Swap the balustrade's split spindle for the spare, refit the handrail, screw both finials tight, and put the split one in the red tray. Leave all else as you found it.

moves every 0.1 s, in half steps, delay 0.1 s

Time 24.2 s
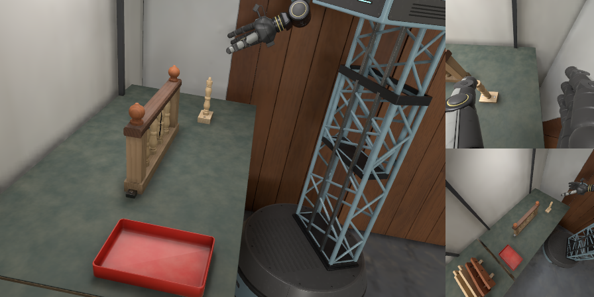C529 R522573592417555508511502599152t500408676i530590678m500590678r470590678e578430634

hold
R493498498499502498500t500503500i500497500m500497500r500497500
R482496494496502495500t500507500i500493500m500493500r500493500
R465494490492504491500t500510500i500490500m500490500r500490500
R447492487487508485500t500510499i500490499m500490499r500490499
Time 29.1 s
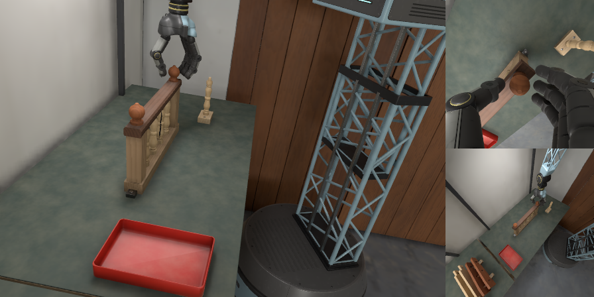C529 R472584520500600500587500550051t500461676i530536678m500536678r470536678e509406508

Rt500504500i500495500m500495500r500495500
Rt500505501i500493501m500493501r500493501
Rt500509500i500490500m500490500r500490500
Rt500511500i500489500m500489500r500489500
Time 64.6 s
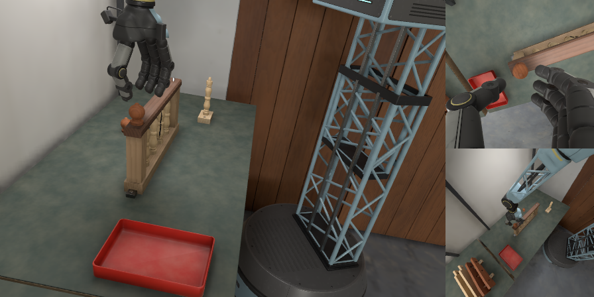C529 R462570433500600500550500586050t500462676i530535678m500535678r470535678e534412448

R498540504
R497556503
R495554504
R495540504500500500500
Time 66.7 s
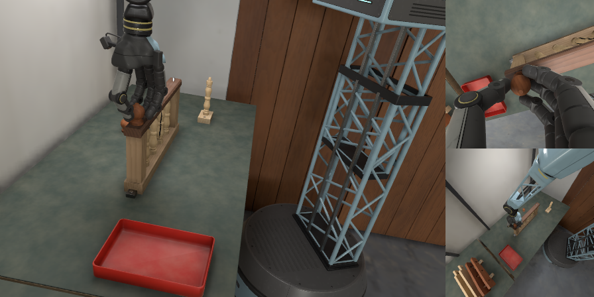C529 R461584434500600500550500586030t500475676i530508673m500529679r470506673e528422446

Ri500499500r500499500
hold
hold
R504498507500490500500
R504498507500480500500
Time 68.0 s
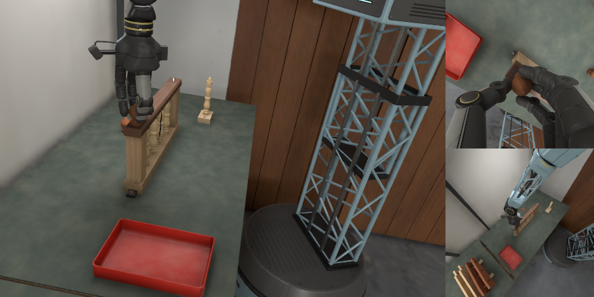C529 R462584434500600501439499579030t500476675i530506673m500530679r470504672e520419459

R497500505497394500500t500507498m500492499
R495500504497396500500t500499500m500499500
R495500504499396498500i500501500m500499500r500501500
R497500503499394498500m500499500
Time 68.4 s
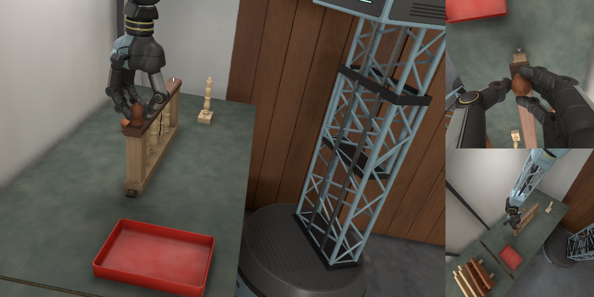C529 R461584434500600500401500512034t500474676i530506673m500531680r470504672e513418471

R497500503500394500500
R497500503500396500500
R498500501500396500500t500503499
R498500501500396500500t500504499
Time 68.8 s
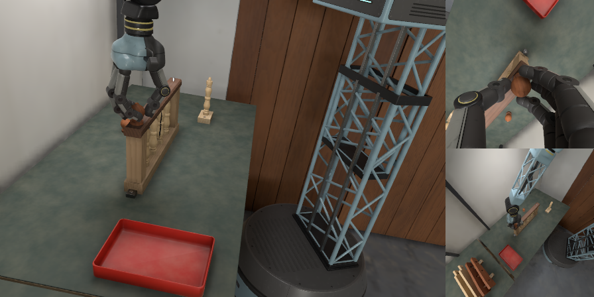C529 R461584434500600500416500446034t500473676i530507673m500531680r470505672e509420478

R497500500499394498500m500499499
R497500500499394498500t500504499e470522561
R497500500498398501500t500505499
R499500498498400501500
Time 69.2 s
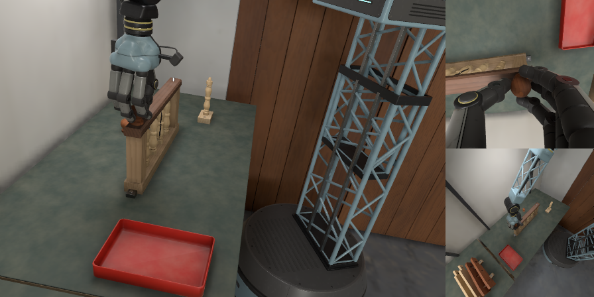C529 R461584435500600500488500401034t500473676i530507673m500531679r470505672e502424492

R499498496500402500500t500506499m500498500
R499500496500404500500
R500500497500404500500t500507498e479528546
R502500496498406501500
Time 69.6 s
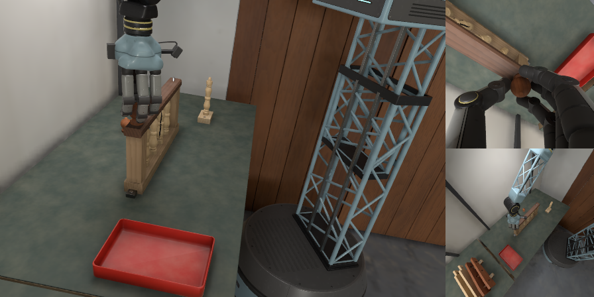C529 R461584435500600501557500418034t500473676i530507673m500530679r470505672e498428501

R502500496497408500500t500508498
R505500496499408498500e482532544
R503500495500410500500t500508497e482538544
R505500496500410500500t500509497m500498500
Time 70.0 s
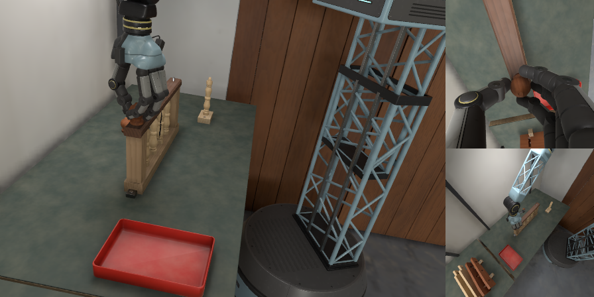C529 R460584435500600500596500473034t500473676i530507673m500530679r470505672e494435511

R506502498500412500500i500501500m500499500
R506500498500432500500t500505497i500504500m500503499r500504501
R506500498500460500500t500501497i500514503m500507499r500517504
R507500496500482500500t500496498i500521505m500510499r500522505
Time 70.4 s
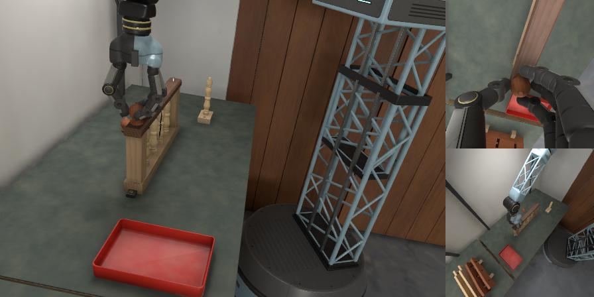C529 R460584435500600500598500519036t500472676i530509673m500531679r470507673e493438515

R506500498t500494498i500520504m500506499r500523504
Rt500494499i500513502m500502500
Rt500495500i500507501m500498500
Rt500496501m500497500
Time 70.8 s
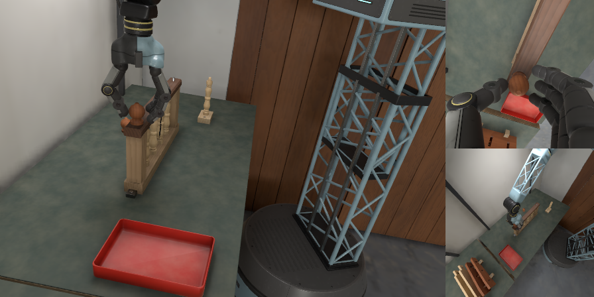C529 R461584434500600500597500524049t500466674i530530677m500538678r470531678e492439515

R501500502500516500500t500499502m500497500e500500503
R501500502500540500500i500501500m500497500
R500500500499564498500e515464459
R500500497499580498500m500498500e528440424
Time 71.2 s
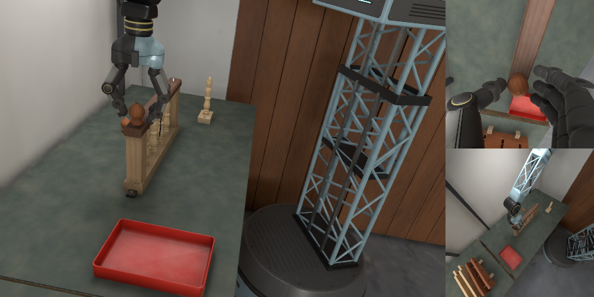C529 R461584435501600500600499496047t500464676i530533678m500535678r470533678e494436511

R499496498500590500500
R498496501501592502500
R498498504500592500500
R500500500502594499500
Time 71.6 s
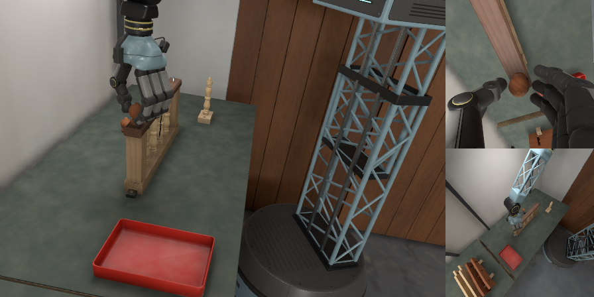C529 R461584435500600499574500433046t500464676i530533678m500534678r470533678e499427499

R500500497502596499500
R502500499500598500500
R500498503500600500500
R498498501500602500500
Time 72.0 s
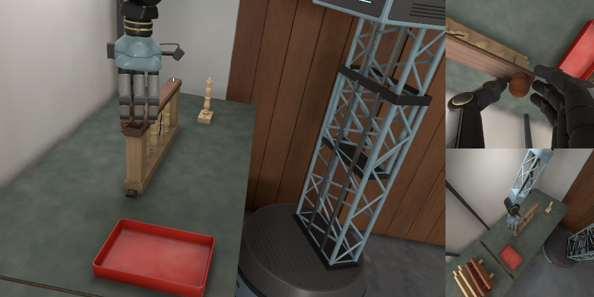C529 R461584434500600500508500400046t500464676i530533678m500533678r470533678e504422488

R500500500500604500500
R502500499500604500500
R500498500500604500500
R500498500500606500500
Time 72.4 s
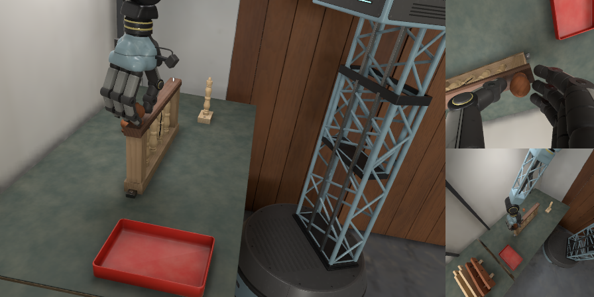C529 R461584434500600500434500425046t500464676i530533678m500533678r470533678e509419478

R500500500500606500500
R500500500500604500500
R501500502500604500500
R501500502500606500500
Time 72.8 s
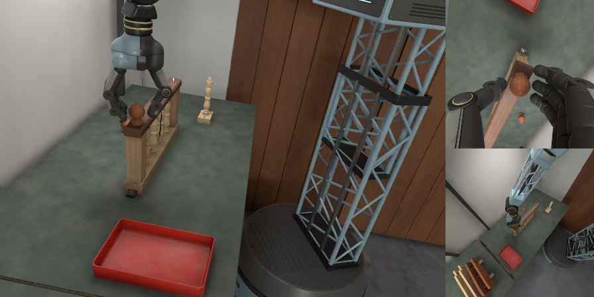C529 R461584434500600500401500486046t500464676i530533678m500533678r470533678e514418470

R500500500500606500500e524502460
R500500500500604500500
R500500500500604500500
R502500499500606500500
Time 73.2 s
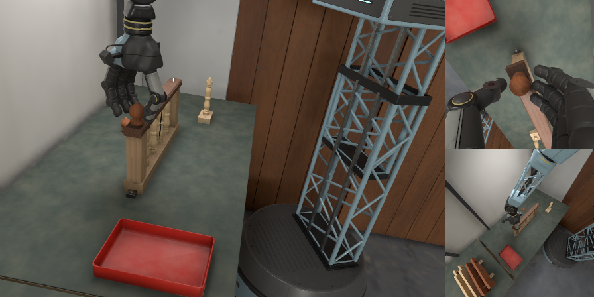C529 R461584434500600500428500570046t500464676i530533678m500533678r470533678e521419458

R502500499500606500500
R501500502500606500500
R500500503500604500500
R500498500500602500500
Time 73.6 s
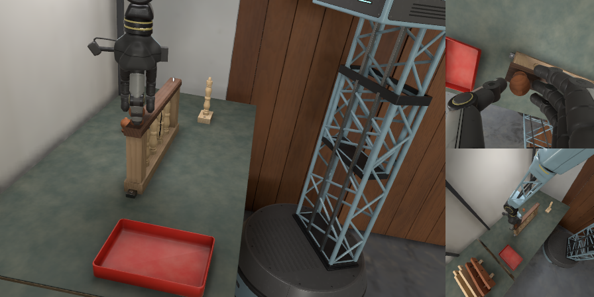C529 R461584434500600499491501600046t500464676i530533678m500533678r470533678e526420450

R500498500500600500500t500501500m500499500
R500500500500570500500t500505500i500496500m500496500r500497500
R500500500t500508500i500493500m500492500r500493500
R497498500501496502500t500510500i500490500m500490500r500490500
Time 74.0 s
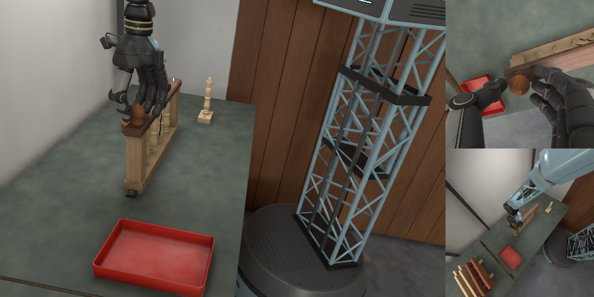C529 R461584434500600499550501587038t500468676i530530678m500530678r470530678e532424442

R498498501503484500500t500506500i500496500m500495500r500496500
R500500500502474499500t500500499i500496500m500500499r500496500
R501500502500464500500t500509497i500497499m500494498
R501500502500440500500t500520493i500491498m500488497r500492498
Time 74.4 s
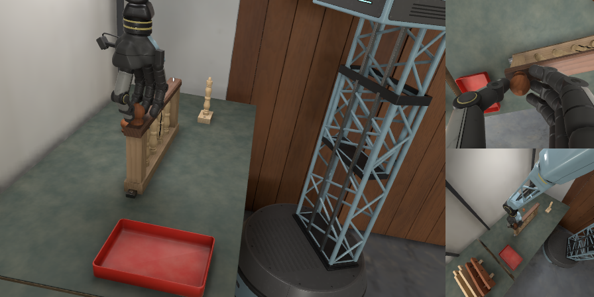C529 R461584434500600500533500594033t500471676i530524678m500528678r470524678e531423443

R501500502500414500500t500531487i500487495m500482494r500487495
R501498502500400500500t500531487i500488496m500481494r500488496
R501498504499396498500m500478493r500492497
R498498507499394498500t500524490i500498500r500497500
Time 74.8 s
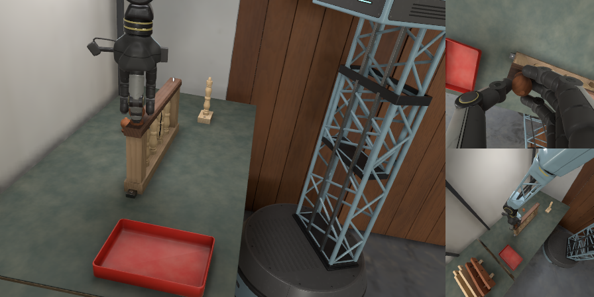C529 R461584433500600500473500596030t500476675i530511673m500530678r470512674e527421449

R498498507500394500500t500520492i500501501m500480495r500501501
R497498505500394500500t500517494i500503502m500482496r500504502
R495498504499396498500t500515495i500504502m500484497r500505502
R495498504499396498500t500512495i500505501m500485496
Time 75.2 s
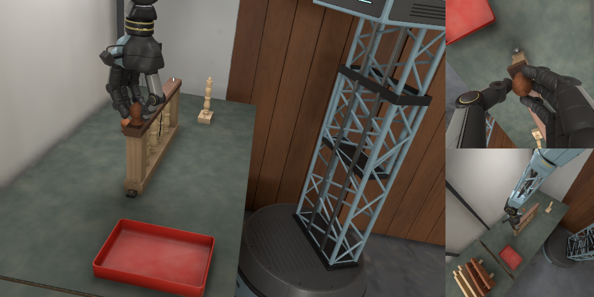C529 R462584434500600501408500539031t500476676i530513675m500530679r470513675e519418460

R494500502499394498500t500511496i500504501m500486497r500504501
R496500501499394498500t500510497i500504501m500485497r500503501
R496500501499396498500t500511496m500485496
R496500498499396498500t500513495i500501500m500485496
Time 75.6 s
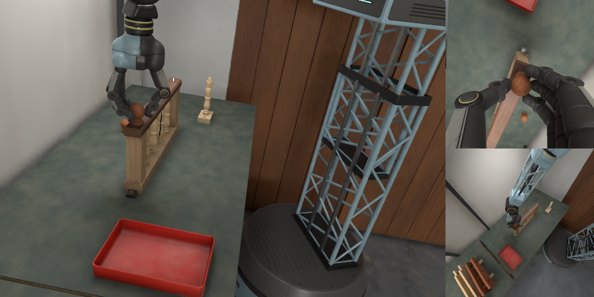C529 R461583435500600501404500470031t500474676i530517676m500529679r470517676e514418468

R497500497500396500500t500514495i500499500e468510558
R499500498500394500500t500515494m500485496r500499499
R499500498499394498500t500516494
R499500496499396498500
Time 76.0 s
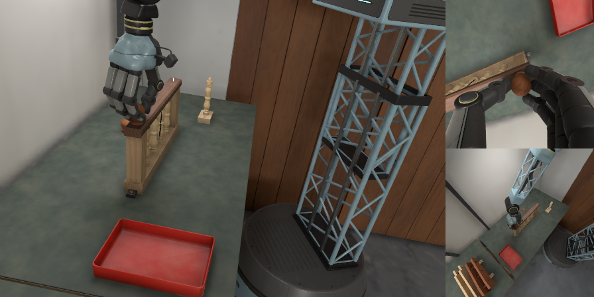C529 R461583435500600500463500407031t500474676i530516676m500529679r470516676e507420483

R501500494500396500500i500499500m500484496r500499500
R502500496500396500500i500499499
R502500496500398500500
R503502495499400498500
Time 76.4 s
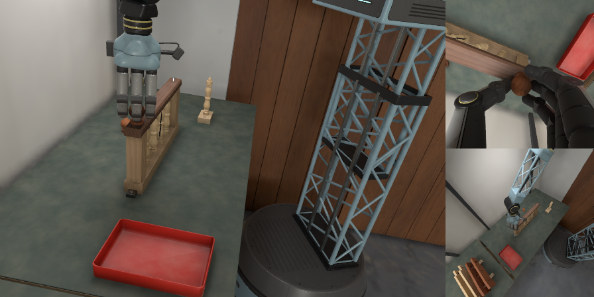C529 R460583435500600500539500408031t500474676i530515675m500529679r470516676e502424493

R505500496500402500500
R505502496500404500500
R506502498500408500500
R506500498500408500500
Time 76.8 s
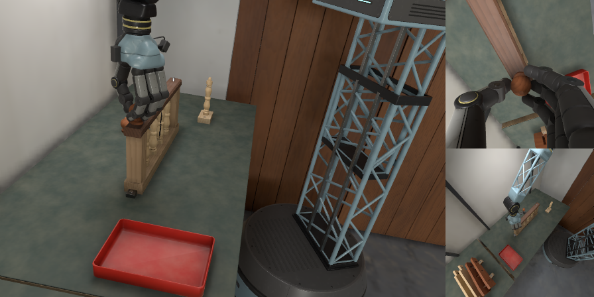C529 R460583434500600500590500457031t500474676i530515675m500528679r470516676e497429502

R506502498500408500500
R507502499500410500500t500514495m500487496e482534544
R507502499500434500500t500506498m500494499
R506502501500464500500t500499500m500501500
